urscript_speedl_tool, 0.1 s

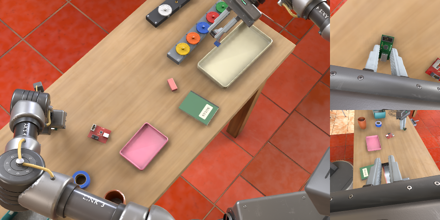R 164 1053 710, -70 49 -52, -68 -23 69, 16. L -309 1300 534, 1 97 23, 100 0 -5, 24. Camera 1314, 2 91 41, 100 -2 0

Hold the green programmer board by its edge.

speedl(in_tool([0.000, 0.000, 0.000, 0.00, 0.00, 0.00]), a=5) # right
rq_move(254) # right
speedl(in_tool([0.000, 0.000, 0.000, 0.00, 0.00, 0.00]), a=5) # left
rq_move(255) # left
